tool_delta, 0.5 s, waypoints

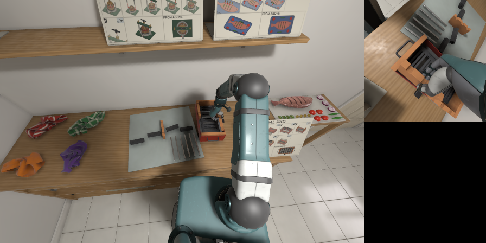R 266 766 560, 60 80 2, -80 60 -3, 15, tips 16 31 123, 21 61 125, 4 61 125. Base. Head 7 55. Camera 953, 0 82 57, 100 0 0

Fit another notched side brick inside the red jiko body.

R499523534500499500486t501511497i500491497m500496499 B500500500
